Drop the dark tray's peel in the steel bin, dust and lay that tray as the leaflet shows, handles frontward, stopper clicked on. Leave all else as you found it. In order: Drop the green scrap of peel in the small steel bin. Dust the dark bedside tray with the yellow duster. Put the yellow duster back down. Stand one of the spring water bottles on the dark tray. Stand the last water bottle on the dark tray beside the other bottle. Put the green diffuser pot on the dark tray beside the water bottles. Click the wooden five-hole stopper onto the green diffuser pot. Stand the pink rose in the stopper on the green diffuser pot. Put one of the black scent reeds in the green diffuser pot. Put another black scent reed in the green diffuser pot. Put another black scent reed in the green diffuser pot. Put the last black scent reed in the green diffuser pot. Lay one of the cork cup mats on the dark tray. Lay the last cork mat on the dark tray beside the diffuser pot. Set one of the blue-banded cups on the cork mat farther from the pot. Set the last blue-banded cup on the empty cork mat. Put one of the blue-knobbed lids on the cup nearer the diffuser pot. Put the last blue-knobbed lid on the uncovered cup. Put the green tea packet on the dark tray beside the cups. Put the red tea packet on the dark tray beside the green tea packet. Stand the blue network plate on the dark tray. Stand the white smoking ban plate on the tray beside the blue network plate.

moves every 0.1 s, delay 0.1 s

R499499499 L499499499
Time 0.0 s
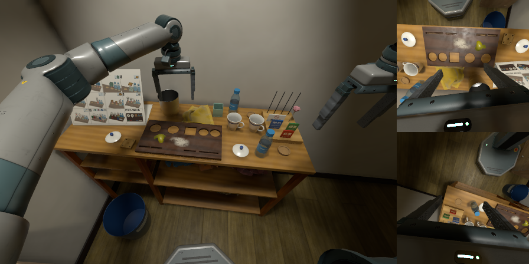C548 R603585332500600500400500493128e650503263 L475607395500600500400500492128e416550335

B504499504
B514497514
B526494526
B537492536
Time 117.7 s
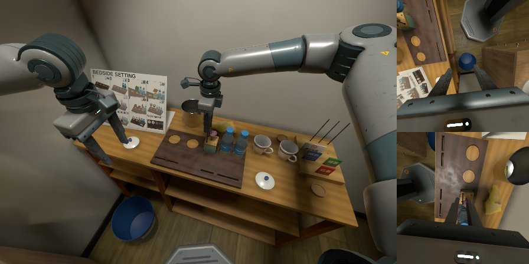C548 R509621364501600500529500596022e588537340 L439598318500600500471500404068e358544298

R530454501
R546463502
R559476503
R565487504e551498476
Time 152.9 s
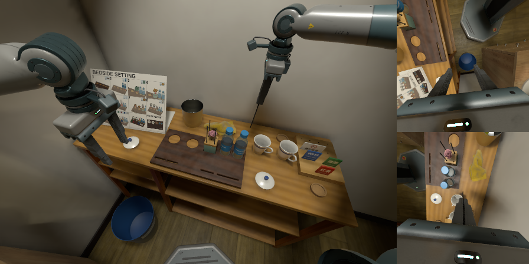C548 R557597377499600500529501596002e623524319 L439598318500600500471500404068e357544298

R433495492501499500500
R434496489
R438503486
R444514484500500500500e458501521
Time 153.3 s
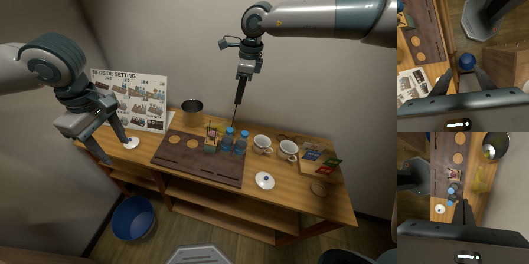C548 R537596375499600500529500596002e609521328 L439598318500600500471500404068e357544298

R457524485e467506517
R474529490500500500500
R489524494
R497515497
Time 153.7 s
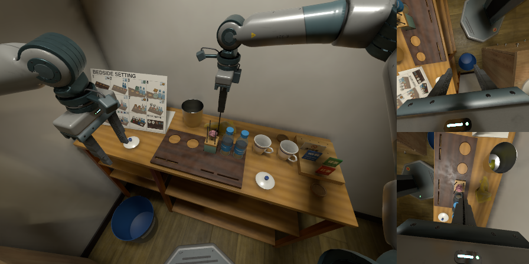C548 R521603370500600500529500596002e598521334 L439598318500600500471500404068e358544298

hold
hold
hold
hold
hold
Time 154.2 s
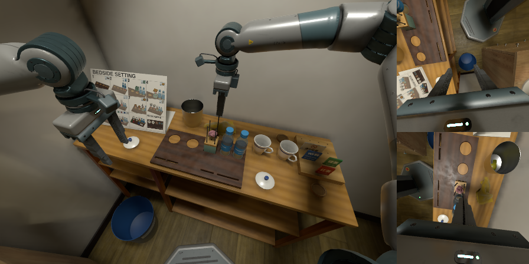C548 R521606370499600500529500596002e597523334 L439598318500600500471500404068e357544298

hold
R503499499
hold
hold
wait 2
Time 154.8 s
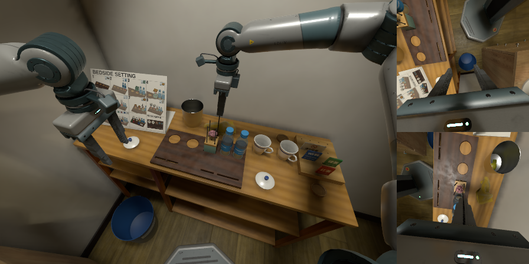C548 R521606370499600500529500596002e597523334 L439598318500600500471500404068e357544298

R501501500
R501503500
R500505500
R500506499
R500506499
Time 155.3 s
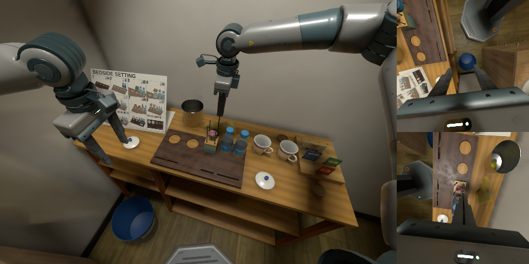C548 R521607370500600500529500596002e597524334 L439598318500600500471500404068e357544298

R501506499
R501506499
R501506499
R501505499
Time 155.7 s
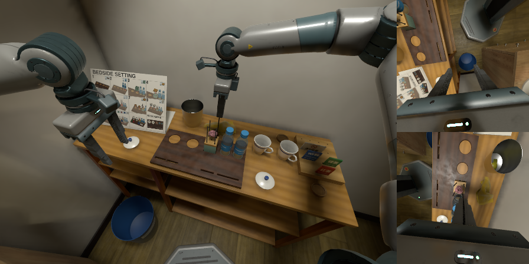C548 R521609371500600500529500596002e597525335 L439598318500600500471500404068e357544298

hold
hold
hold
hold
R500508498
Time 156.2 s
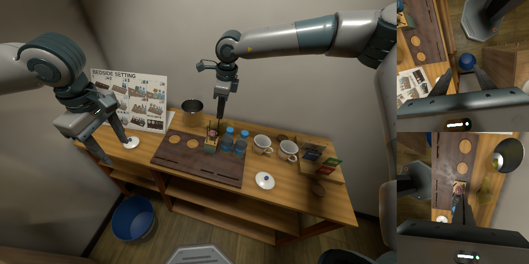C548 R521611371500600500529500596002e597526335 L439598318500600500471500404068e357544298

R500516498
R500526499
R500530499
R501529499
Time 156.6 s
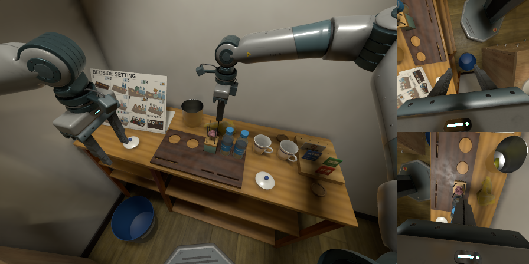C548 R521615370500600500529500596002e597528336 L439598318500600500471500404068e357544298

R501523499
R500514498
hold
hold
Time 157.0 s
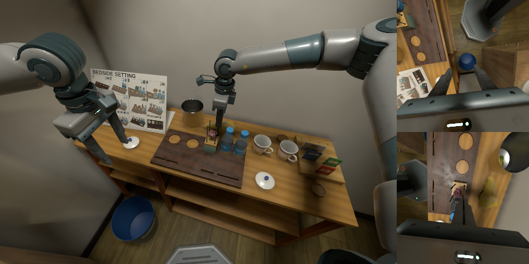C548 R521624370500600500529500596002e597533337 L439598318500600500471500404068e357544298

R501499499
hold
hold
R501499499500501500513
hold
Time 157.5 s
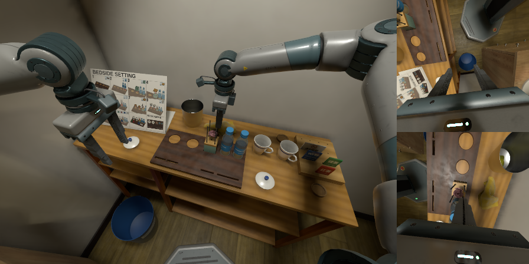C548 R521624370500600500529500596002e597534337 L439598318500600500471500404068e357544298

hold
hold
hold
hold
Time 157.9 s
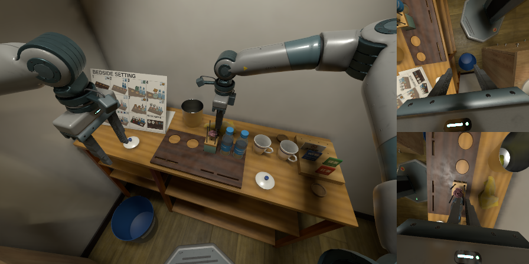C548 R521624370500600500530500595015e597534337 L439598318500600500471500404068e357544298

R500488499500499500519e498491499
R502476499
R512464501
R526461502
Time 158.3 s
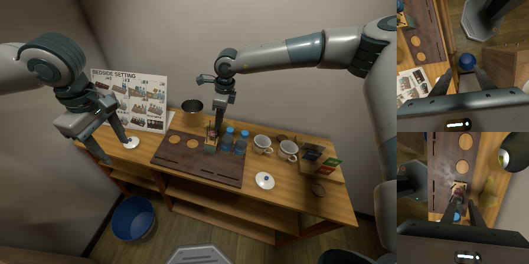C548 R521622370500600500529500596034e596531337 L439598318500600500471500404068e357544298

R543475504
R557495506
R564514507
R566524508e542517480
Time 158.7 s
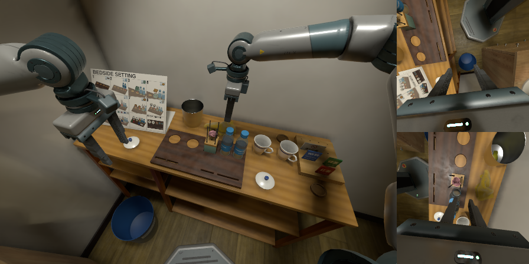C548 R533613372499600500529500596034e607528332 L439598318500600500471500404068e358544298

R565528507
R563530507
R563531506
R563531507
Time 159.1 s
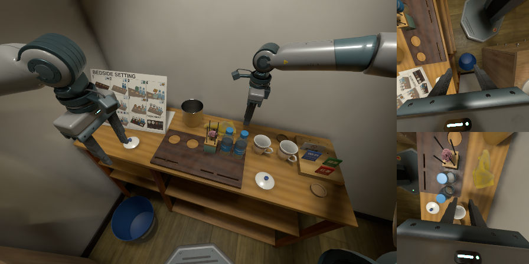C548 R552620374499600500529500596034e620534324 L439598318500600500471500404068e357544298

R564531507e528520480
R563531507e525519481
R563531507e522518482
R563531507e519519484
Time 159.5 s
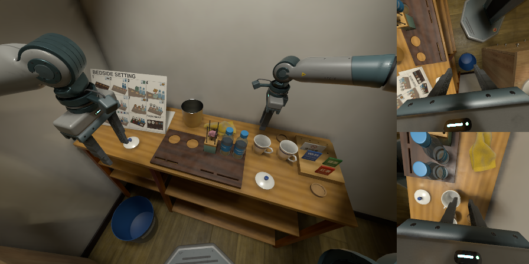C548 R575632378499600500529500596034e631541317 L439598318500600500471500404068e357544298

R563531507e516518486
R562531507
R561532507
R558532506
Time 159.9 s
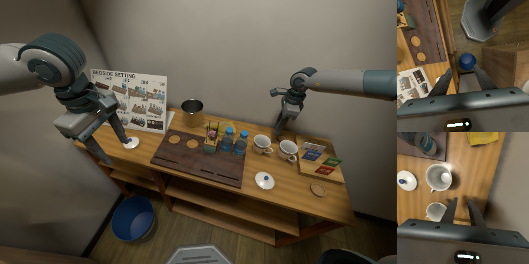C548 R596643381499600500529501596034e637547311 L439598318500600500471500404068e357544298

R546530505
R534524503
R518515501
R508507500
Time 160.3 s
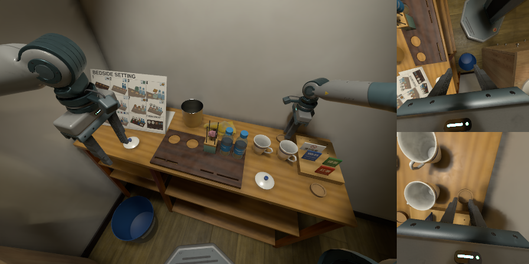C548 R611653382499600499529501596034e640553309 L439598318500600500471500404068e357544298

hold
hold
hold
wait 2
R498498499
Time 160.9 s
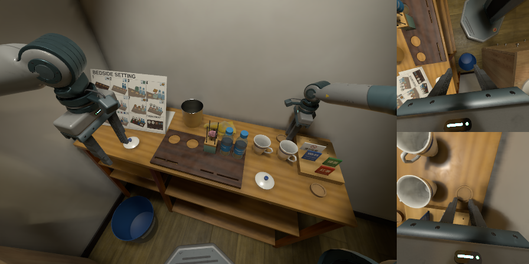C548 R615656383500600500529500596034e640554308 L439598318500600500471500404068e357544298

R497498499
hold
hold
hold
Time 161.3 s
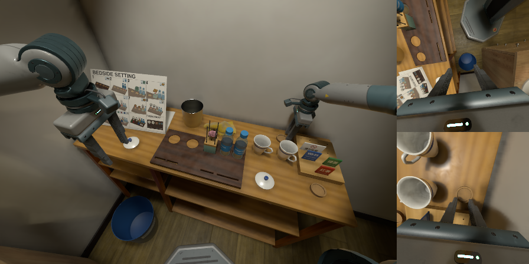C548 R614656383500600500529500596034e640554309 L439598318500600500471500404068e357544298

hold
R500499499500501500540
R500499499500501500540
R500499499500500499533
hold
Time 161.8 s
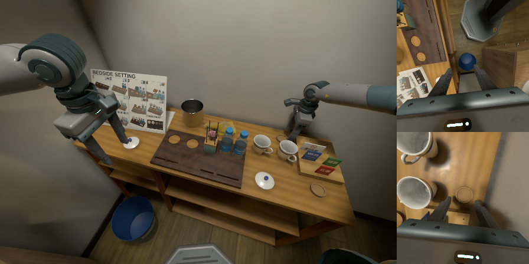C548 R614656383500600500529500596076e640554309 L439598318500600500471500404068e357544298

R496502500
R489507503
R487514505
R489518504
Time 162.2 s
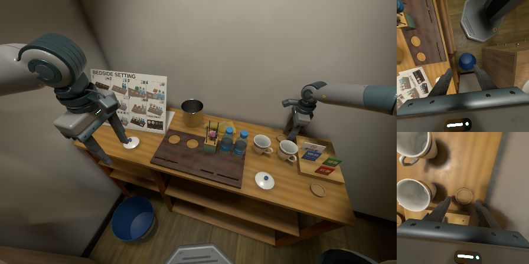C548 R613657384500600500529500596076e639555310 L439598318500600500471500404068e357544298

R494517502
hold
hold
hold
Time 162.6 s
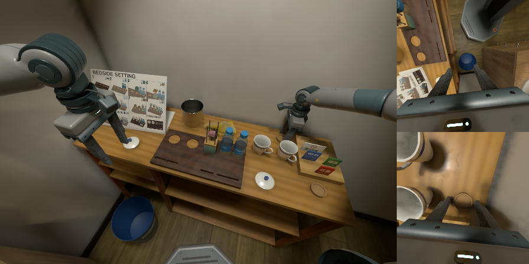C548 R611663384501600500529500596076e637557312 L439598318500600500471500404068e357544298

hold
hold
R500499499500500500478
hold
hold
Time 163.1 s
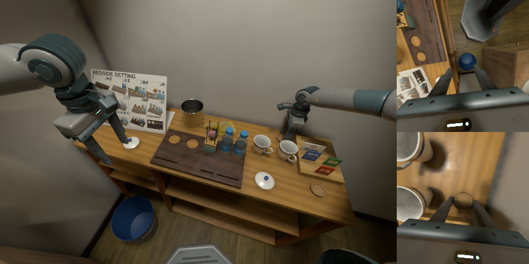C548 R611663384500600500529500596057e637558312 L439598318500600500471500404068e357544298

hold
R499492499e498494502
R498482499500500500496
R492466500
R483454500
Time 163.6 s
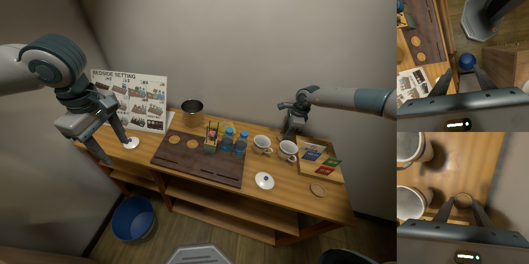C548 R611661385500600500529500596057e637556312 L439598318500600500471500404068e357544298

R471447503
R459448504
R448455506
R440463507e474480523
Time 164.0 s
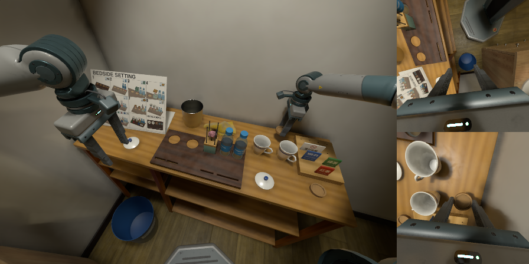C548 R603646386500600500529500596057e636549313 L439599318500600500471500404068e357544298

R436470508e469481526
R433474508
R432478507
R431480508
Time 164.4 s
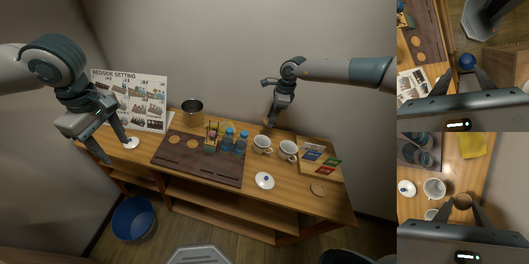C548 R583634388501600500529500596057e628542320 L439598318500600500471500404068e357544298

R432482507
R431482508
R431483507e451492527
R431485506e449491525
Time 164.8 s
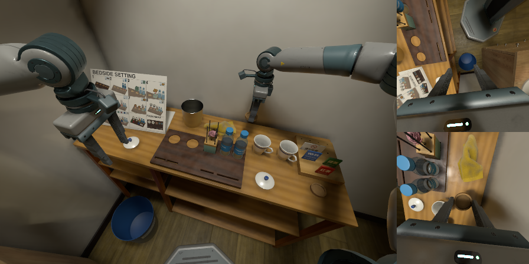C548 R563629391501600500529500596057e614539330 L439598318500600500471500404068e357544298

R430487503
R430490501
R429493498
R429497496
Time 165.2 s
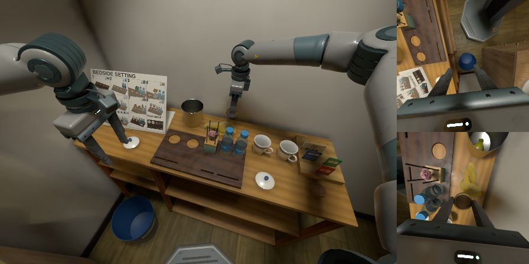C548 R540624393501600500529500596057e597536337 L439598318500600500471500404068e357544298

R430501493
R430505491
R431508488
R432511486e442509509
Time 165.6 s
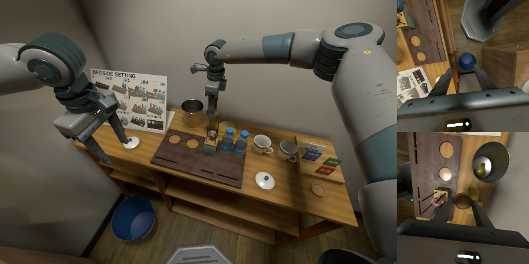C548 R513624392501600499529500596057e580537343 L439598317500600500471500404068e358544298

R433515484e442509506
R435520483e442514504
R438526483
R442533484
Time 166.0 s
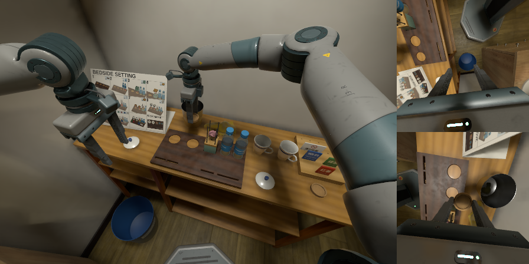C548 R493628388501600500529500596057e561540345 L439598317500600500471500404068e358544298

R450541487
R460550489
R472551492
R484545495
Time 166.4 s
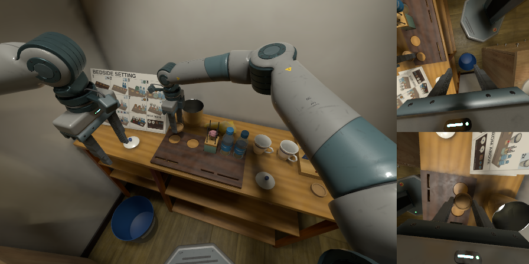C548 R473642383501600499529500596057e544549345 L439598318500600500471500404068e358543298

R494532497
R499517498
hold
hold
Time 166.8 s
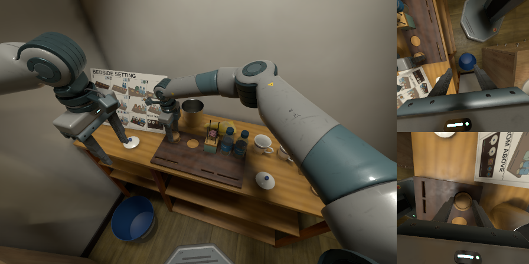C548 R468655381501600500529500596057e539558344 L439598317500600500471500404068e358543298

R501499499
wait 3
R502499499
R503499499
hold
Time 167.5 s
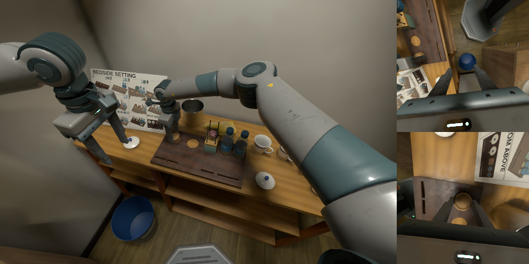C548 R468655382500600500529500596057e539558344 L439598317500600500471500404068e358543298

hold
hold
hold
R501501499
R501503498
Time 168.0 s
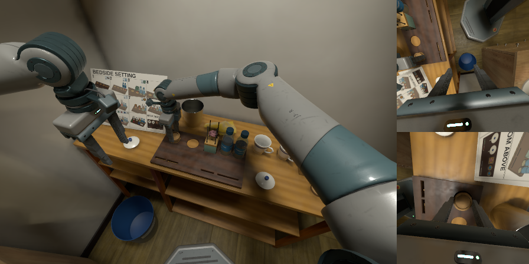C548 R469655382500600500529500596057e539558344 L439598317500600500471500404068e358543298

R501505498
R501506499
R501507499
R501507499
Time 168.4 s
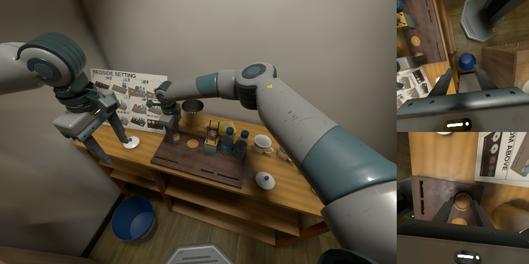C548 R469657382501600500529500596057e539559344 L439598317500600500471500404068e358543298

hold
R501502499
hold
hold
R501500499500501500511
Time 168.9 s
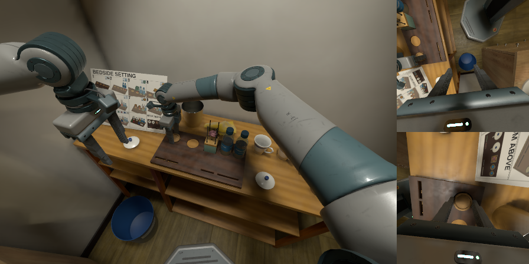C548 R469659382500600500529500596057e539561344 L439598318500600500471500404068e358543298

hold
hold
hold
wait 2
R502488498500500500508
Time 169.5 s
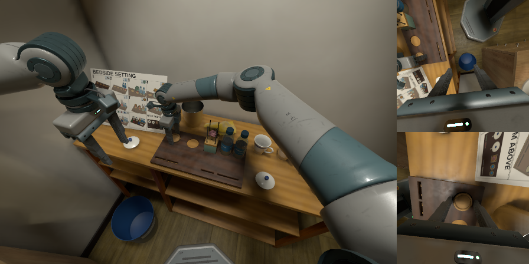C548 R469659382501600500530500595068e538561343 L439598318500600500471500404068e358543298

R504477495
R511466485
R520464471
R529468459
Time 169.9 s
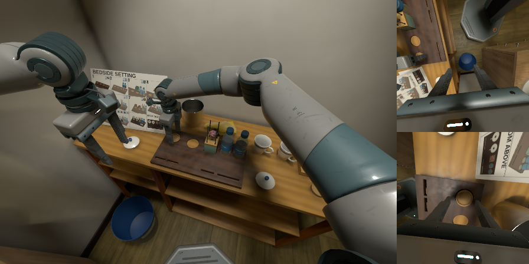C548 R471652379501600500530500595076e541556344 L439598317500600500471500404068e358543298

R536477450e544469503
R539486446
R541492444
R543497444
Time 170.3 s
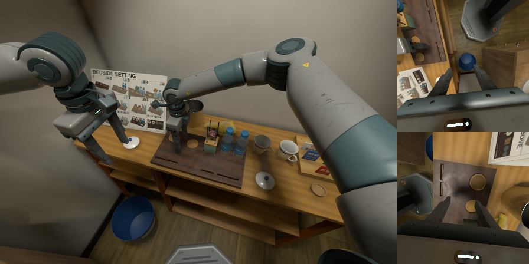C548 R480645366500600501530499595076e556545345 L439598318500600500471500404068e358543298

R546498447
R550500451
R554500455e547491493
R558501460e550491490
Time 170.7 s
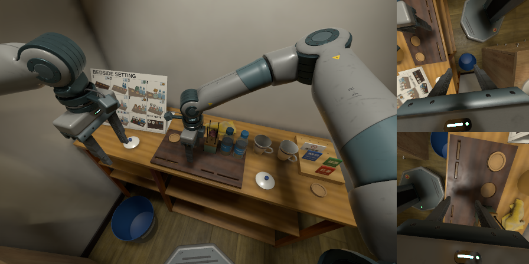C548 R496644347500600501530499595076e571540344 L439598318500600500471500404068e358544298

R560502464
R562502469
R564502473
R566502478e563500477
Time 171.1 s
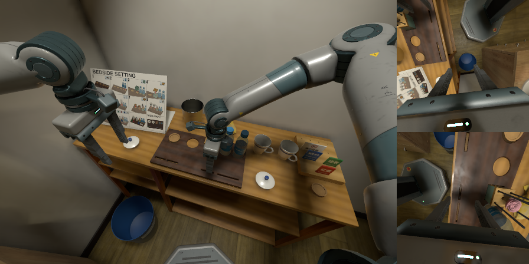C548 R516644336500600500530500595076e588537341 L439597318500600500471500404068e358543298

R567503482e563499473
R567503485e568508467
R567503486e572517460
R567503486
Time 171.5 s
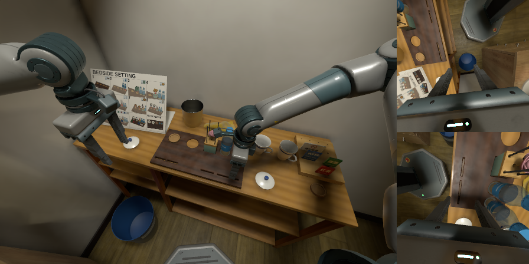C548 R535646331500600500530500595076e610538332 L439598318500600500471500404068e357544298

R567503487e571521447
R567503486
R567503486e563521436
R567502487e559518431
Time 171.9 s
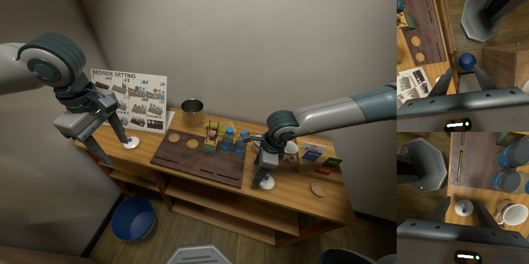C548 R560647326500600500530500595076e634545315 L439598318500600500471500404068e357544298

R567502487
R567503487
R567503487
R566503487501500500500
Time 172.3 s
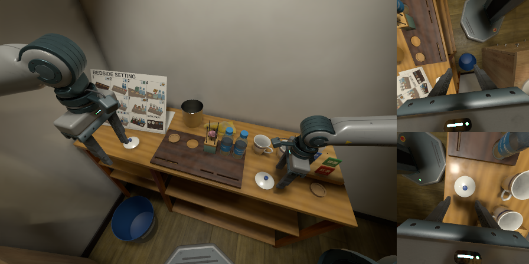C548 R583649322500600500530500595076e652551291 L439598318500600500471500404068e357544298

R566503487
R567504487
R566505487
R565507487
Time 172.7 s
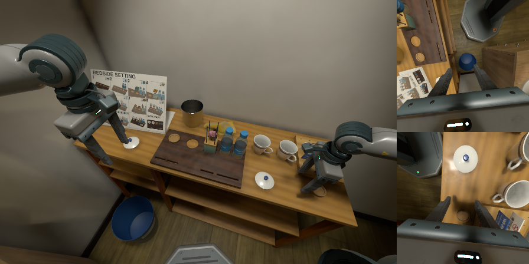C548 R605650318499600500530500595076e663554265 L439598318500600500471500404068e357544299

R561510488
R549513490
R535514492
R519510496
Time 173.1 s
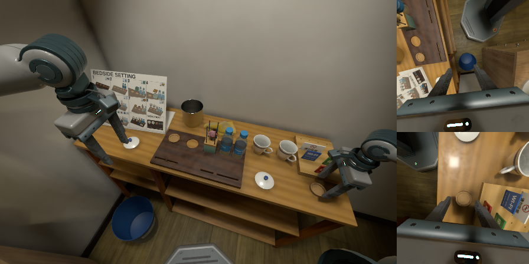C548 R624654315499600500530500595076e665557247 L439598318500600500471500404068e357544299

R508505498
R502501499
hold
hold
hold
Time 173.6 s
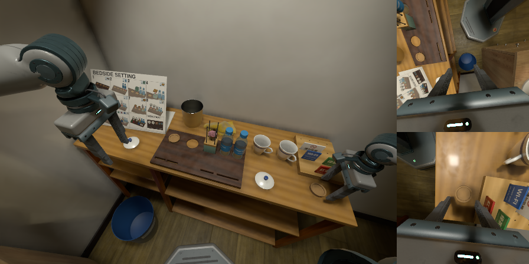C548 R628656314500600500530500595076e666557245 L439598318500600500471500404068e357544299

hold
R498499499
R497499500
hold
hold
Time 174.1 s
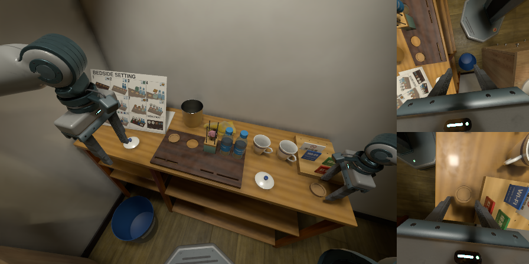C548 R627656314500600500530500595076e666557245 L439598318500600500471500404068e357544299

hold
hold
R492505501
R486511503
R486517503
